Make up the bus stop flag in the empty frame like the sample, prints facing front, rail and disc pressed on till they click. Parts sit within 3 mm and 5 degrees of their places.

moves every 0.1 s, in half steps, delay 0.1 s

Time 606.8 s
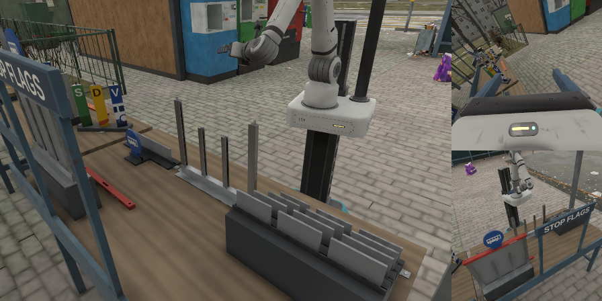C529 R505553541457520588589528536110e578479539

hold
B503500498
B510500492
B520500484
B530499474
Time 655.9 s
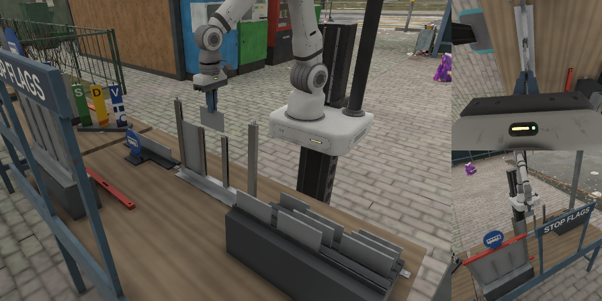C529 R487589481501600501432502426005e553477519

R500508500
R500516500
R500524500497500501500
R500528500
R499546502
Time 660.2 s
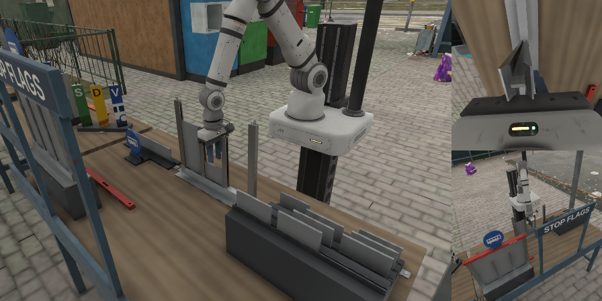C529 R487631481501600500432500426028e529491505

R504384493496500507500
R505388487492500516500
R505394482486500524500
R505406478480500530500
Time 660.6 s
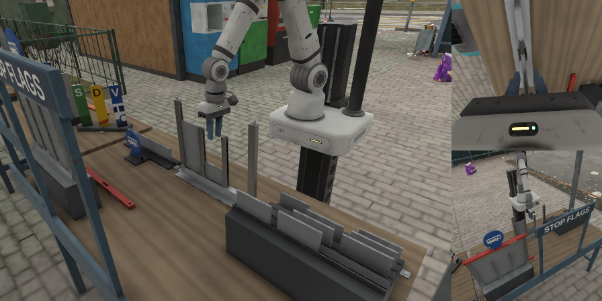C529 R488610479492600496433492426028e543482512

R504416475478500531500
R509418469480500526500
R518416460483500521500
R531420444486500511500
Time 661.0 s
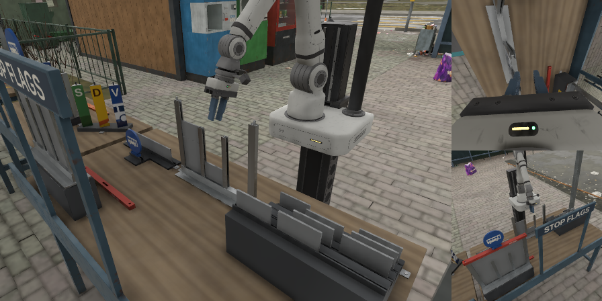C529 R489592473472594482437468430028e562475522

R543432428489498499500
R551458412490496493500
R557488401491496491500
R561516401491498491500
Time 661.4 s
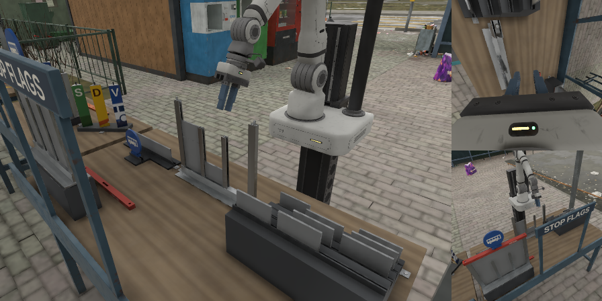C529 R500580455473592473438462432028e571473525

R562536404490498493500
R565546412492498494500
R573550418493496492500
R581552424494496490500
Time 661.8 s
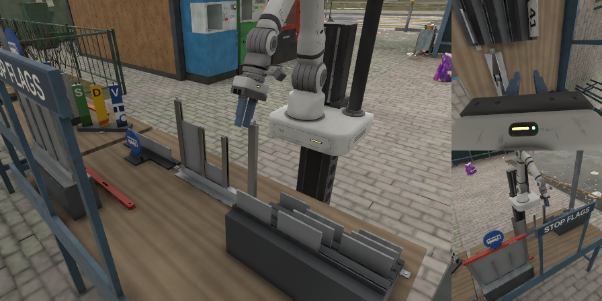C529 R512587438477592469437461433028e568475518

R584552430492498489500
R585552433494498490500
R587552434494498490500
R587554434496496489500
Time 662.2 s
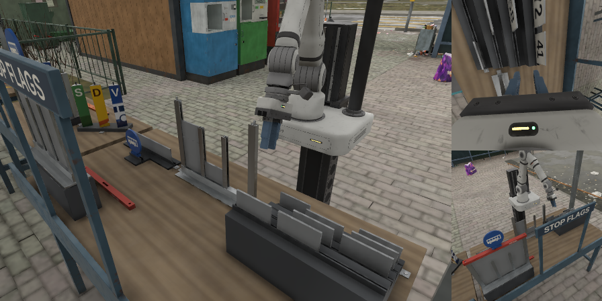C529 R529597424483592464436462433028e566477507

R588552437498496490500
R588552437499498488500
R590552438501498489500
R588552437501498489500
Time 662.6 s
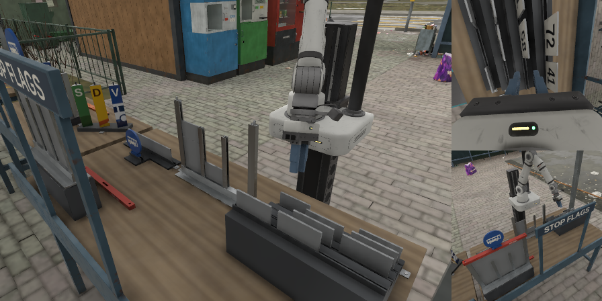C529 R549609409491593463434467433028e569483489

R588552437503498490500
R589552439509498491500
R588552441518498491500
R583550446529498492500
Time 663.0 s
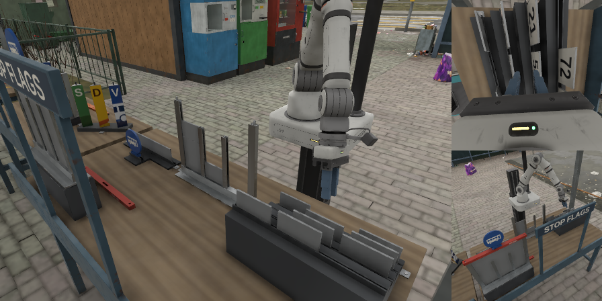C529 R565618397496595468433474430028e573490478

R578548452535500493500
R577546454536500496500
R577544454532500498500
R564536461522500500500
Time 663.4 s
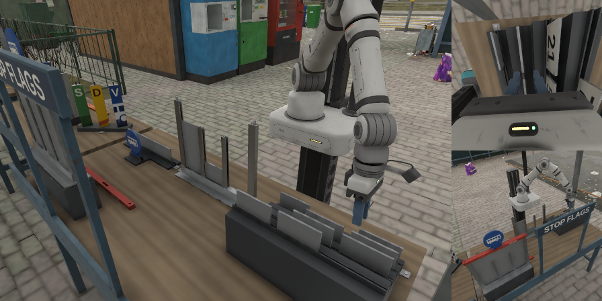C529 R584630386500600495432496426028e582507457

R547526470512500499500
R523512485
R507504495
hold
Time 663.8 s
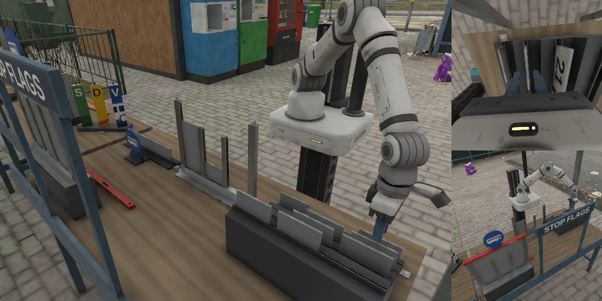C529 R590633382500600500432500426028e585514453

hold
hold
R498512499
R498524499
R498536499
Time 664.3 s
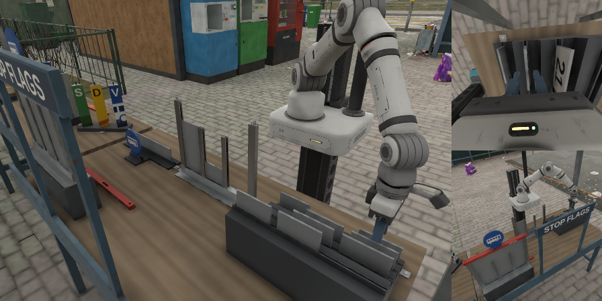C529 R590636381500600500432500426028e585515452

R497540501
R499536502
R500526500
R500514500
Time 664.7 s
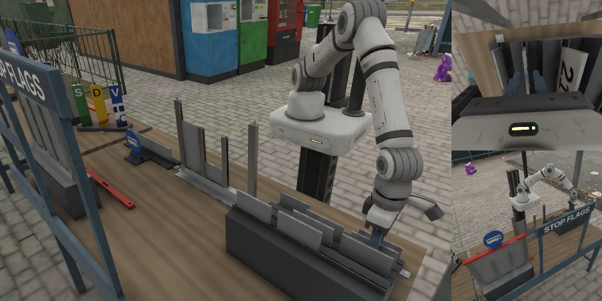C529 R590642382500600500432500426028e585518449

R500504500
hold
R500498500500500500472
hold
hold
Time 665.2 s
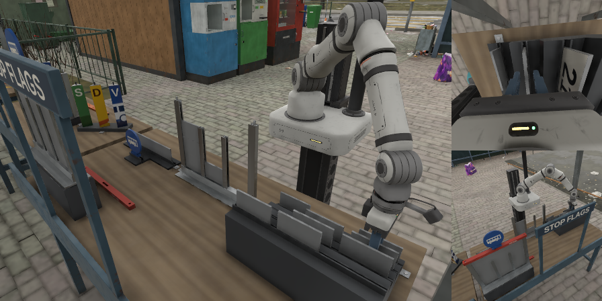C529 R590644381500600500432500426023e585520449

hold
hold
R500500500
R500498500
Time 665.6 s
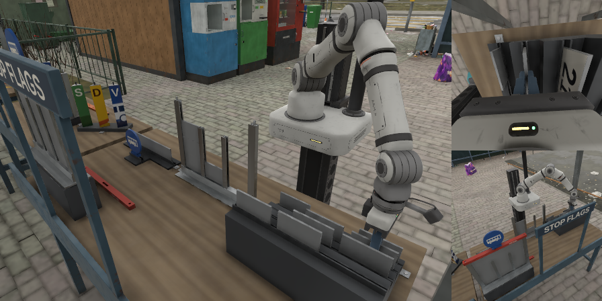C529 R590643382500600500432500426005e585520449

R500482500
R500460500
R499432502
R498410504
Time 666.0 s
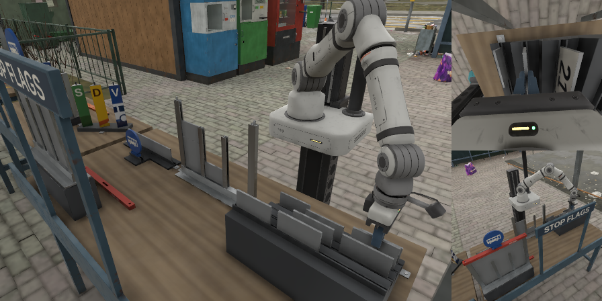C529 R590636382500600500432500426005e585515452

R493394505497500501500
R487388507496500500500
R482394509485500499500
R478402509471500499500
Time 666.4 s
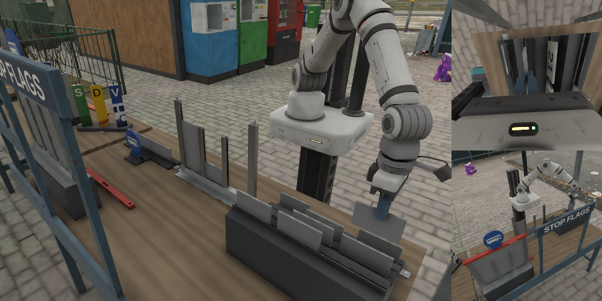C529 R587614383500600494432496426005e583502463

R471412512464500500500
R466420514462500499500
R454426520463502502500
R444428528466502505500
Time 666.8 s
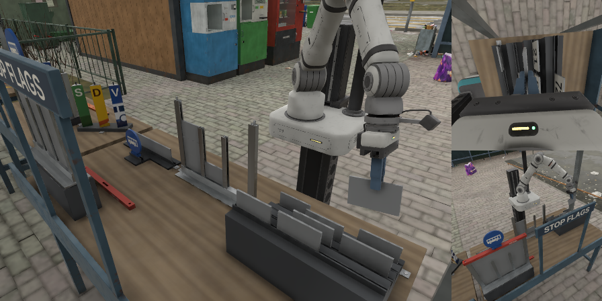C529 R580597385500595468432477430005e579487481

R430434541477502506500
R418444551489500508500
R407460556498502508500
R404474561503502508500
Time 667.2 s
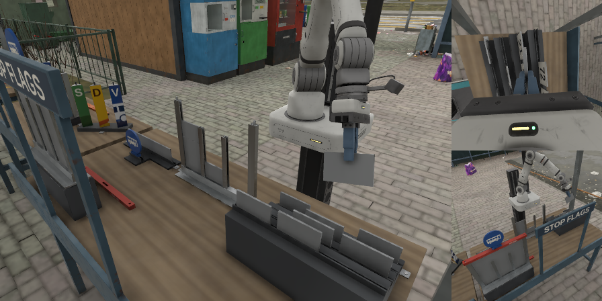C529 R566586394496590458433466434005e576481494

R403486563504502509500
R401494562505502512500
R401502564505504512500
R401508564506504510500
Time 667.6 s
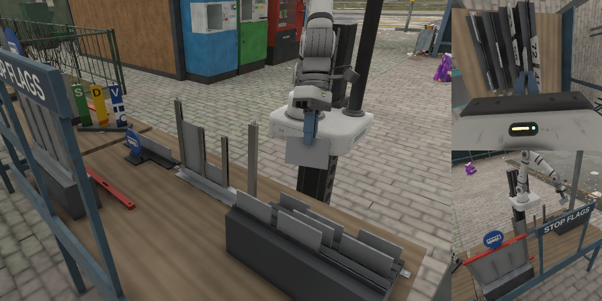C529 R543583409489591460434463434005e571477506

R401510564506502510500
R401512564505502512500
R401512564505504512500
R403510568506504510500
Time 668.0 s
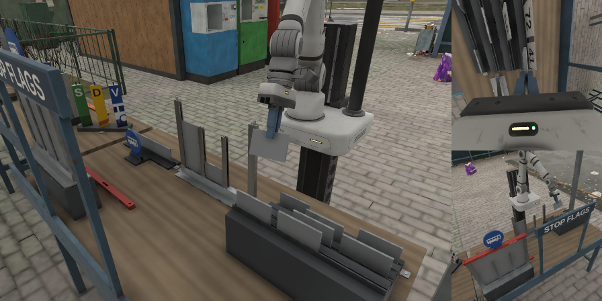C529 R525585421483591463436461434005e568476510

R407510574508502511500
R414510582509502509500
R424510589510502507500
R434512596514502503500
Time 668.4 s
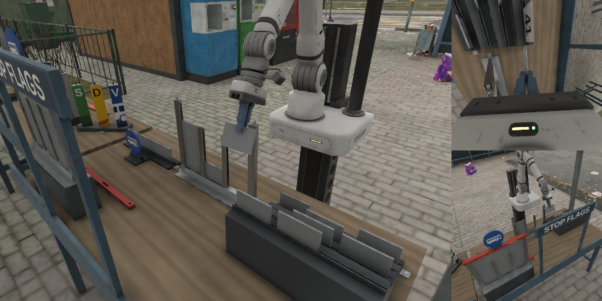C529 R505587439477592469437461433005e565475515

R444512597523502494500
R455512598530502486500
R464512594531502478500
R468510591530500475500
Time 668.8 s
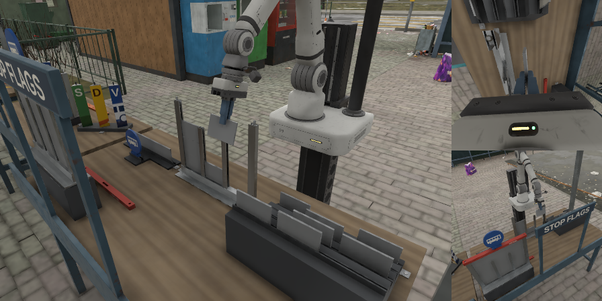C529 R496589457483597483434476428005e562476517

R464510594526500475500
R463510596521500477500
R468508580514500485500
R477504555
